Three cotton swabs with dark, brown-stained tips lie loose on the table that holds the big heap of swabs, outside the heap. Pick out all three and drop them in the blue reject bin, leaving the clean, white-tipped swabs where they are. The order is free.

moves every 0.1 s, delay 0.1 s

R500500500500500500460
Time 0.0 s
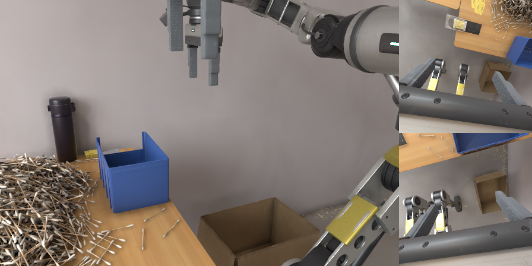C519 R501539456500600500460500592110e545490512 L497515370500600500460500592110e559473336

R504507502500498500460
R511519504500495500460e504524509
R515531504500492500460e510519510
R517540503500490500468e514505507
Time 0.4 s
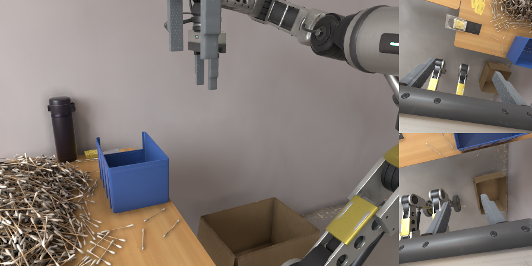C519 R504545457500600500456500590044e546495514 L497515371500600500460500592110e559473336

R514545498500489500500e507503504
R507549491500488500500e491518500
R498548483500488499500e476546497
R490541478500489500500e471575491
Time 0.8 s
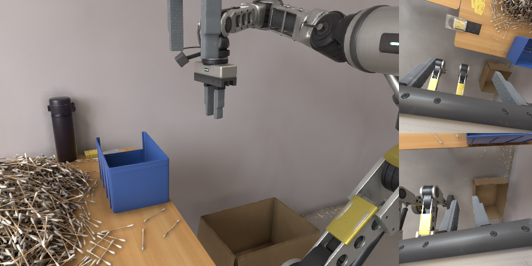C519 R508564455500600500441500581026e547500516 L497515370500600500460500592110e559473336

R484536474500489500500e471585480
R478533469500489500500e472576470
R475532465500488500500
R474532464500487501500
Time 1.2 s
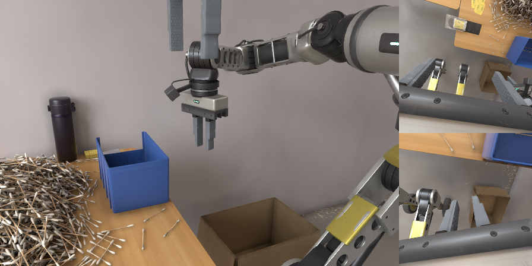C519 R500579443501600500428501570026e535532508 L497515371500600500460500592110e559473336

R473532464500487501500
R474533465500488500500
R476535467500488500500
R480535471500488501500
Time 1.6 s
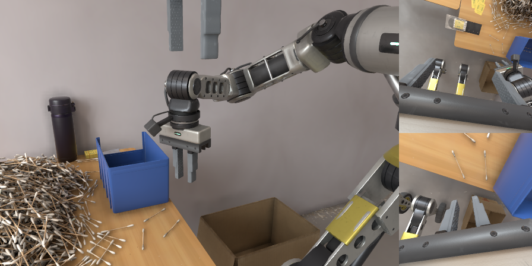C519 R490593427501600500417501555026e526549491 L497515370500600500460500592110e559473336

R483534474500489501500
R488529481499492501500
R492521487499495501500
R496511494500497500500
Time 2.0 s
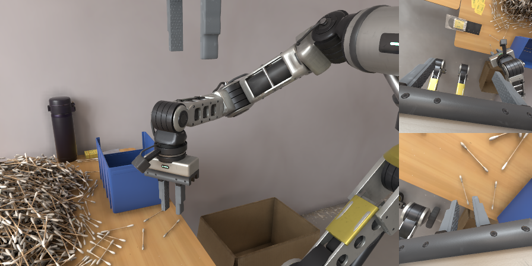C519 R484607417500600500410500543026e522555478 L497515370500600500460500592110e559473336

R498503498500499500500
hold
hold
R501512500
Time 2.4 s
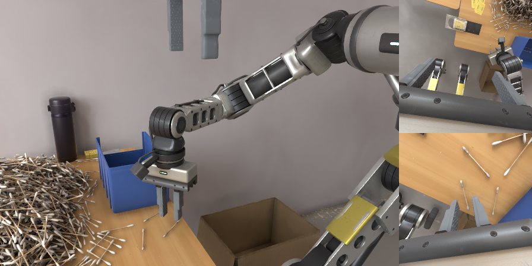C519 R483608416500600500409500541026e522556476 L497515370500600500460500592110e559473336

R501524500
R501523499
R500514499
R500507500
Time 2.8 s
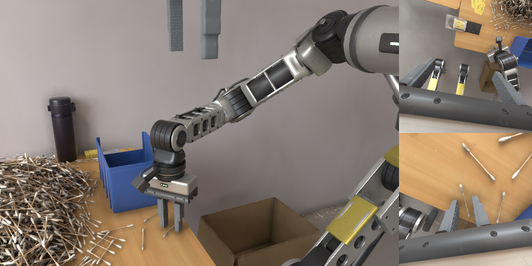C519 R483616416500600500409500541026e524558476 L497515370500600500460500592110e559473336

hold
hold
R500503501500500500474
hold
hold
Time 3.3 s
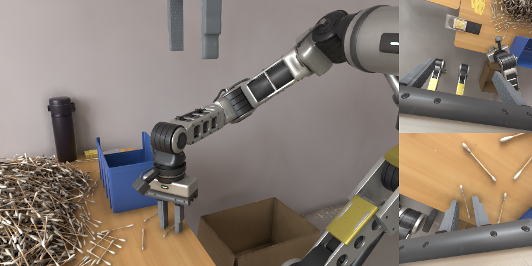C519 R483617416500600500409500541018e524559476 L497515370500600500460500592110e559473336

R500503500
R500500500
R499489502
R497474504500501500500
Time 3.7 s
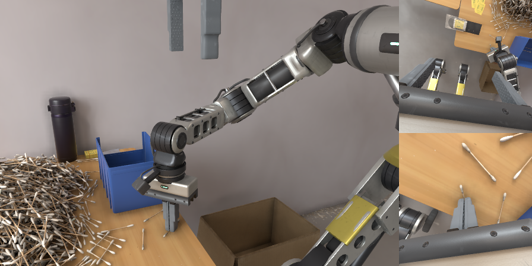C519 R484616416500600500409500541001e524559476 L497515370500600500460500592110e559473336

R495461506500502500500
R495459508500502500500
R497472506
hold
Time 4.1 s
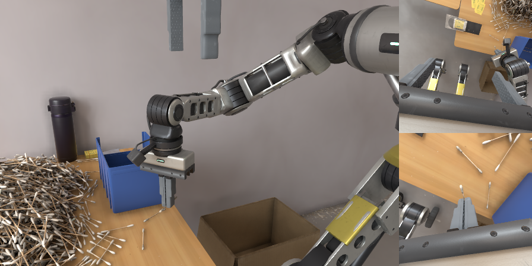C519 R482601419500600500410500543001e521554478 L497515370500600500460500592110e559473336

hold
hold
R500500500
R499497501
R496484505500501500500
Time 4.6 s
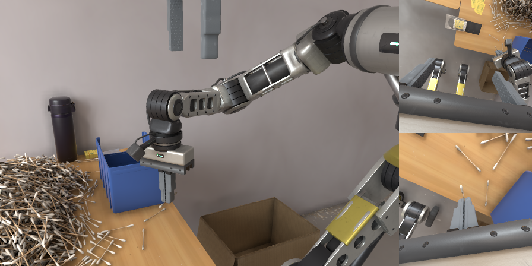C519 R482600419500600500410500543001e521553479 L497515370500600500460500592110e559473336

R493470511
R489462518500502500500
R485460524500502500500e492472515
R481465530500502500500e494471517
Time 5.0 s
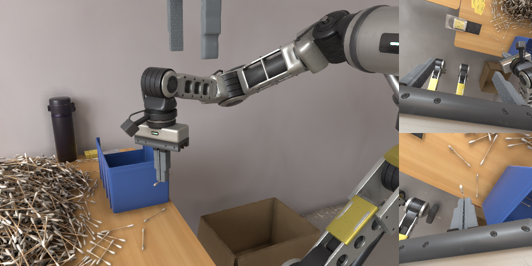C519 R478587424500600500411500545001e519549481 L497515370500600500460500592110e559473336

R478472535500502500500
R475483539500502499500
R474494541500502500500
R475505541500502500500
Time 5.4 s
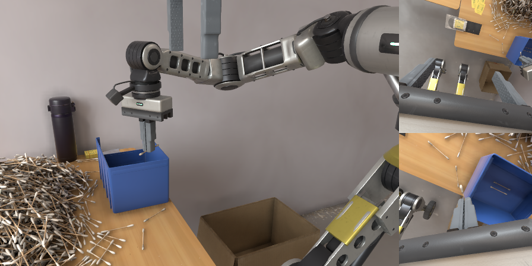C519 R468577440501600500412501548001e518539488 L497515370500600500460500592110e559473336

R477513537500502500500
R481515530
R486514523501501501500
R492509513
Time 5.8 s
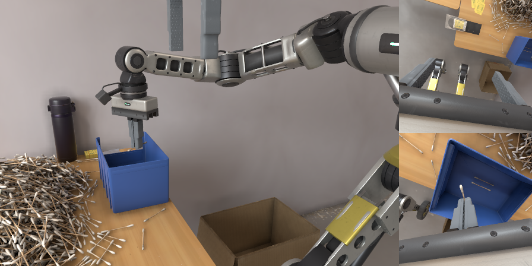C519 R458582454501600499413501550001e519537491 L497515370500600500460500592110e559473336

hold
hold
hold
hold
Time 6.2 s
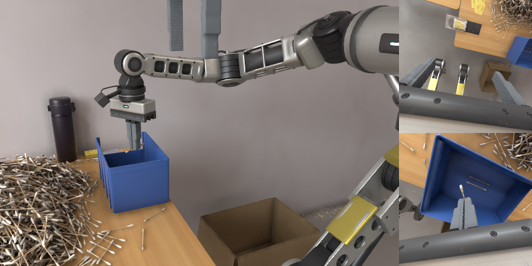C519 R457583456500600500414500550001e520537491 L497515370500600500460500592110e559473336

R500500500500500500540
R500500500500500500540
R500500500500500500540
R500500500500500500535
hold
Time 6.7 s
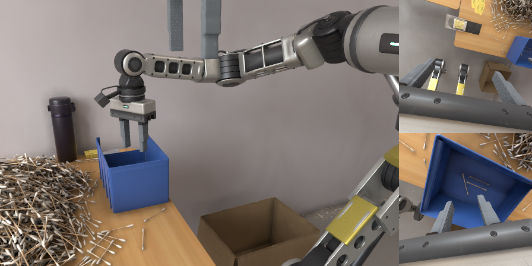C519 R457583456500600500414500550046e520537491 L497515370500600500460500592110e559473336

hold
R501498498
R507493488500501500500
R514486476500502500500
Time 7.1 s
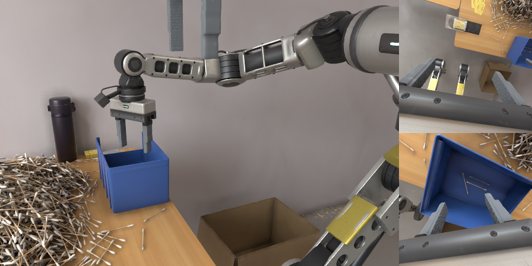C519 R457583456500600500414500550072e520537491 L497515370500600500460500592110e559473336

R520483466500502500500
R523483461500503500500
R525489459500503500500e494499492
R525498459500503499500e493498491
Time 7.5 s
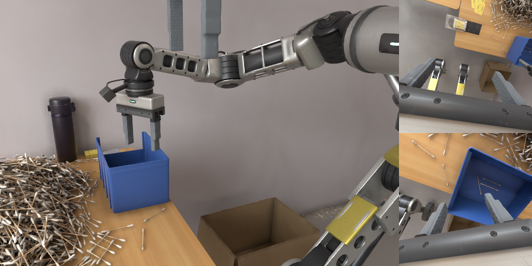C519 R465577443499600500415499553072e519538489 L497515370500600500460500592110e559473336

R522515463499502499500
R518530470499502499500
R513542480500503500500
R508546487500503500500
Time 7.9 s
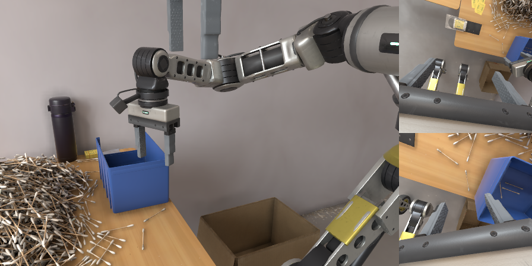C519 R475582428500600500417500556072e517541485 L497515370500600500460500592110e559473336

R504548494499503500500
R501545498
R500538500500502500500
R499529501
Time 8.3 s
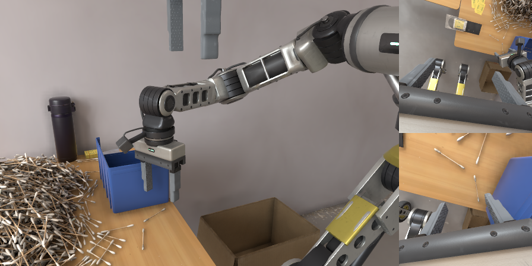C519 R477602424500600500420500560072e520548483 L497515370500600500460500592110e559473336

R500516501
hold
R500500500
hold
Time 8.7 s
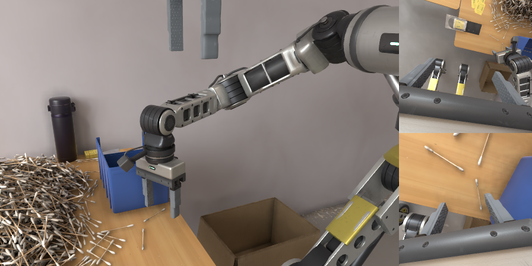C519 R477610424500600500420500560072e521551482 L497515370500600500460500592110e559473336

R499501500
R499510500
R500518500
R501518500
R500512500
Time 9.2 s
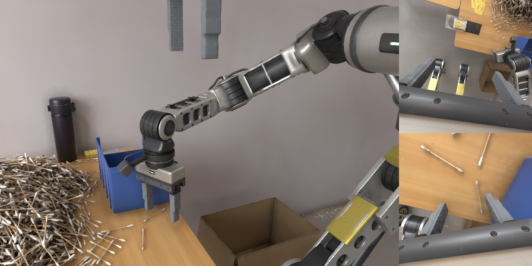C519 R477614425500600500420500561072e522552481 L497515370500600500460500592110e559473336

R500506499
hold
hold
R500502500500500500460
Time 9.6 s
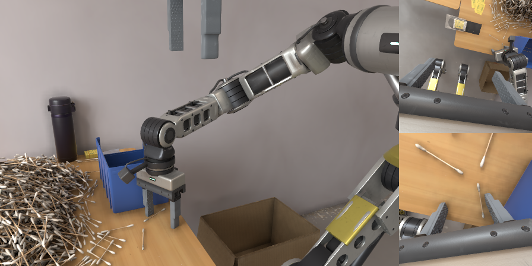C519 R477617424500600500420500561072e522553480 L497515370500600500460500592110e559473336

R500502500500500500460
R500502500500500500460
R500502500500501500468
hold
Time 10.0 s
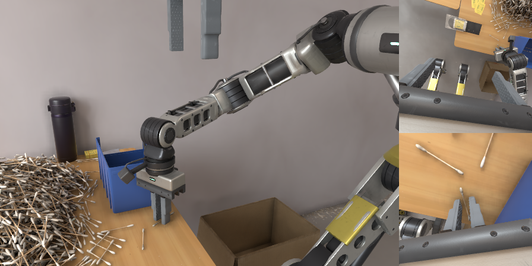C519 R477617424500600500420500561003e522553480 L497515370500600500460500592110e559473336

R500502500500500500500
R501494500500498500500
R501481500500497500500
R499465500500495500500
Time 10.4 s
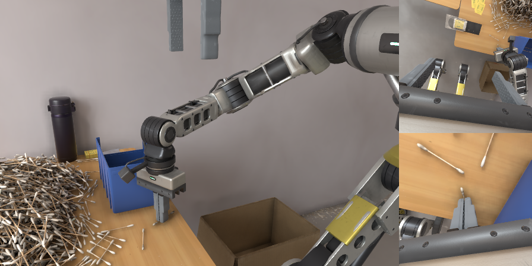C519 R477615424500600500420500560001e522553480 L496515370500600500460500592110e559473336

R499456500500494500500
R499464501500495500500
R500482501
hold
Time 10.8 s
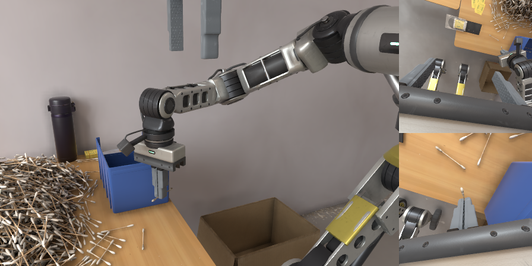C519 R477600424500600500416500554001e520548483 L497515370500600500460500592110e559473336

hold
R498485503500498500500
R496468506500495500500
R494458511500493500500
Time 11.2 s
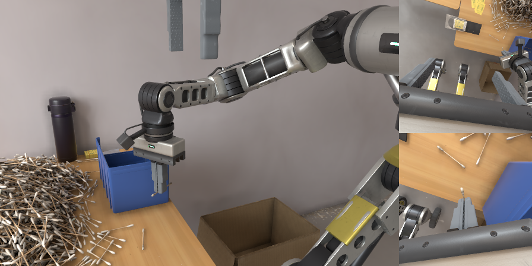C519 R476595425500600500415500552001e519547483 L497515370500600500460500592110e559473336

R492457515500493500500
R487460523500493500500
R484467529500493500500
R481482535500493499500
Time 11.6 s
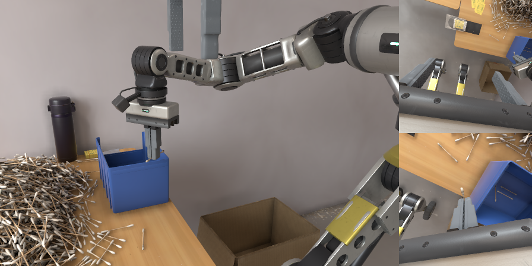C519 R472578433500600500410500543001e518539487 L497515370500600500460500592110e559473336

R479496538500493499500
R480512536500493500500
R483522531500494501500
R487525524501495501500
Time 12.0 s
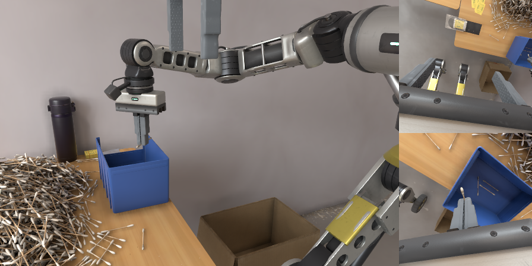C519 R463578448500600499406501533001e519535491 L497515370500600500460500592110e559473336

R491522517501496500500
R496513509
hold
R500500500
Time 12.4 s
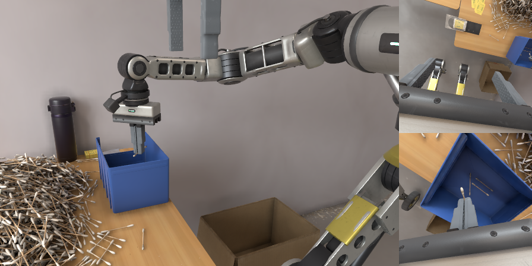C519 R460585454501600500404501529001e521536493 L497515370500600500460500592110e559473336

hold
R500500500500500500525
hold
hold
hold
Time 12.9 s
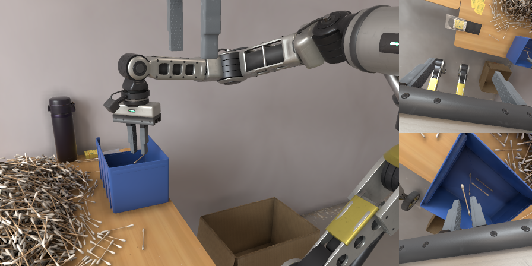C519 R460585454500600500404500529026e521536493 L497515370500600500460500592110e559473336

R500499497500499500500
R502492486500497500500e496496497
R504486473500494500500
R506484462500492500500
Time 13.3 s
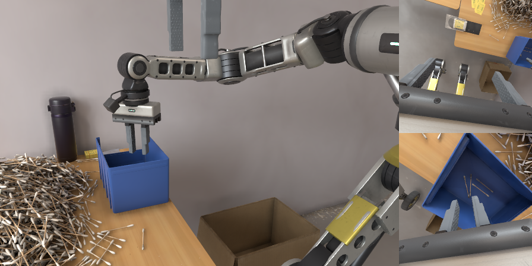C519 R460584452500600500404500527026e520536492 L497515371500600500460500592110e559473336

R507488456500491500500
R507497453500490500500
R507506453500490500500
R507518457500490500500
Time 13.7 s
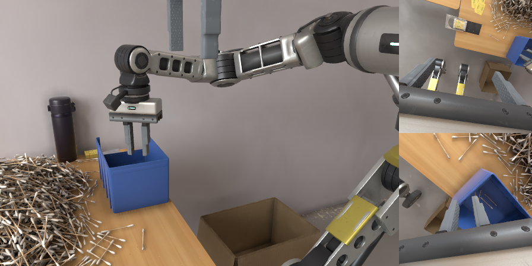C519 R463579434500600500401500514026e515537483 L497515370500600500460500592110e559473336

R507527461500491500500
R506535466499491500500
R505539470499490500500
R504540475500490500500
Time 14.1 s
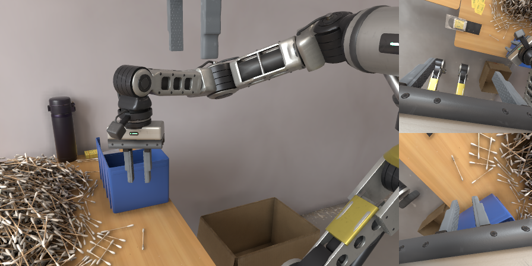C519 R467590417500600500400500500026e512543473 L497515370500600500460500592110e559473336

R503538478500491500500
R503533483500493500500
R502526488500495501500
R501515493
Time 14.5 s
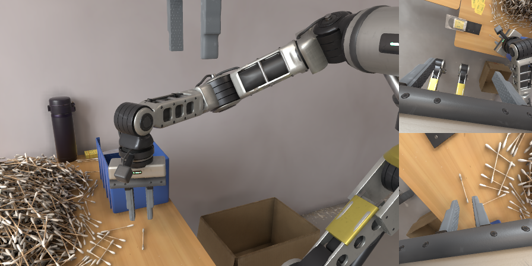C519 R468606408501600500401501487026e513549464 L497515370500600500460500592110e559473336

R500505498500499500500
hold
R500499500
R500501500
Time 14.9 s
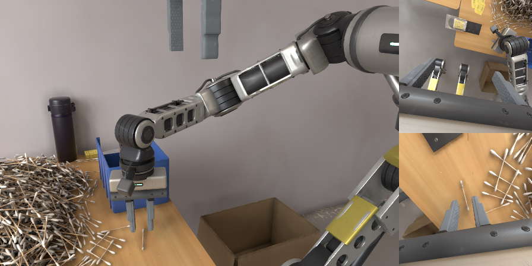C519 R469610406500600501401500484026e513551462 L497515370500600500460500592110e559473336

R501510500
R501519500500501500500
R501519499
R500512500
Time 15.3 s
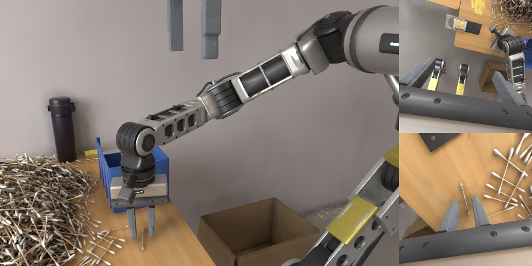C519 R469615406500600501401500485026e514552462 L497515370500600500460500592110e559473336

R500505500
R500502500
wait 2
R500502500500500500474
hold
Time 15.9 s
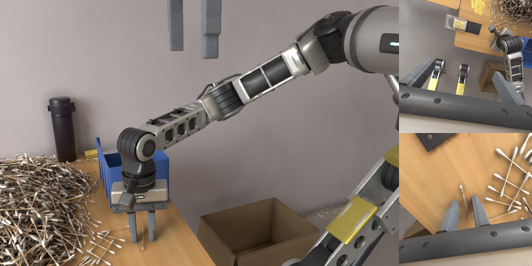C519 R469617406500600500401500485026e514553461 L497515370500600500460500592110e559473336

hold
hold
R500494501
R500481501
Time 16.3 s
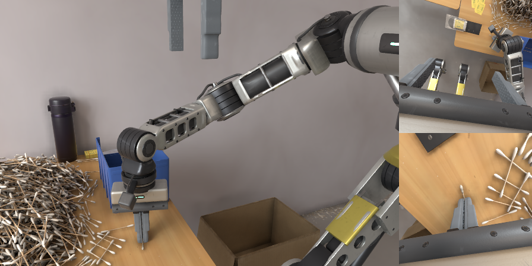C519 R469617406500600500401500485001e514553461 L497515370500600500460500592110e559473336

R499466503
R498457505
R498464505
R499482503
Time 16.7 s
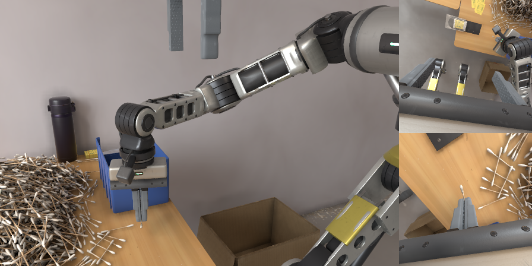C519 R468602407500600500401500485001e513549464 L497515370500600500460500592110e559473336

R501496501
hold
hold
R498484506
R496466514e496484513
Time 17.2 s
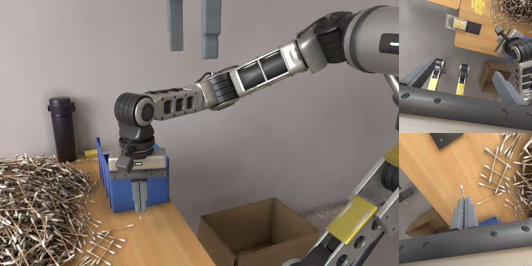C519 R469600408500600500401500485001e512547465 L497515370500600500460500592110e559473336

R494457523e496479519
R493459530
R491465539
R490473545
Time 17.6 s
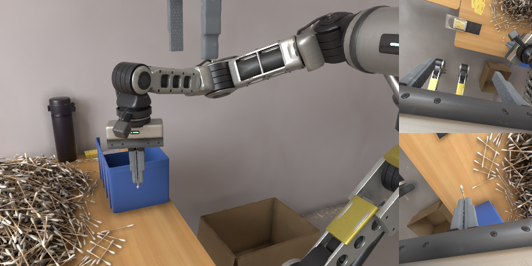C519 R466584417500600500401500485001e511540472 L497515370500600500460500592110e559473336

R489485550
R488495552
R488506551
R489513546
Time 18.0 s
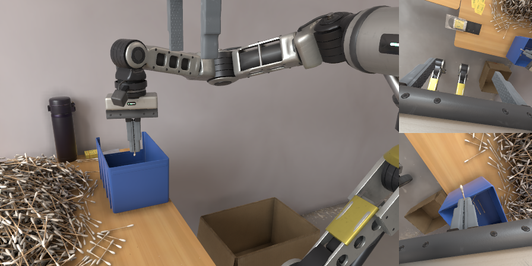C519 R461576437500600500401500485001e514535484 L497515370500600500460500592110e559473336

R491517536
R494517526
R497511514
hold
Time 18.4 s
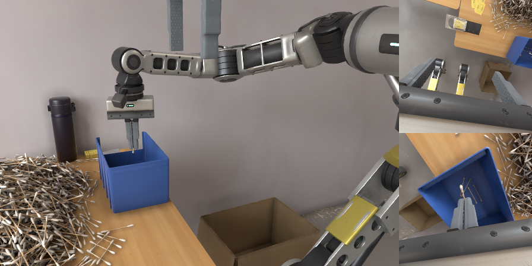C519 R457582453500600500401500485001e518534490 L497515370500600500460500592110e559473336

hold
hold
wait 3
R500500499
hold
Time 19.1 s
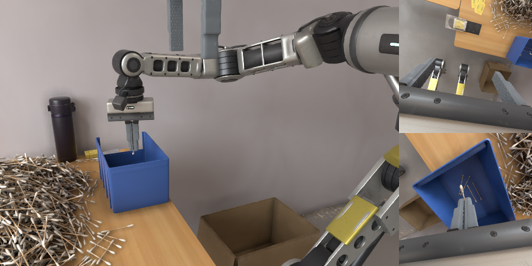C519 R457583454500600500401500485001e518534491 L497515370500600500460500592110e559473336

hold
hold
R500486500500500500540
R501471500500500500540
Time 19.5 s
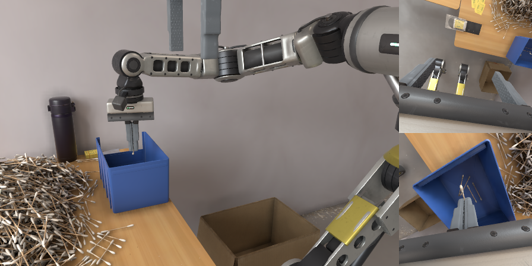C519 R457583454500600500401500485002e518534491 L497515370500600500460500592110e559473336

R505458500500500500540
R510455499500500500540
R519460499500500500540
R524470499500500500529
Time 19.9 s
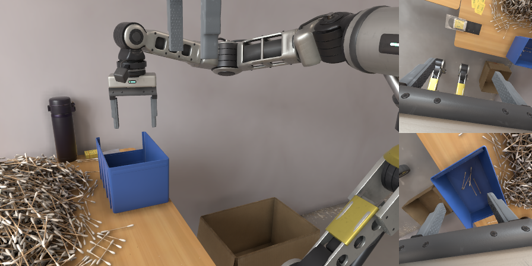C519 R460565454500600500401500485094e518530492 L497515370500600500460500592110e559473336

R517484499
R506495499
hold
hold
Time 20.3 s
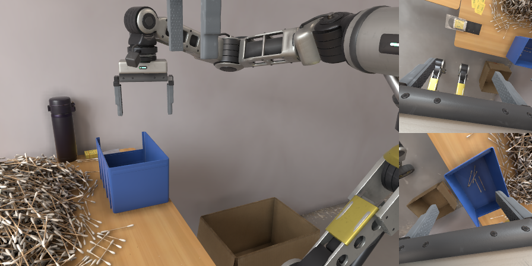C519 R465560454500600500401500485110e520527495 L497515370500600500460500592110e559473336

hold
hold
hold
hold
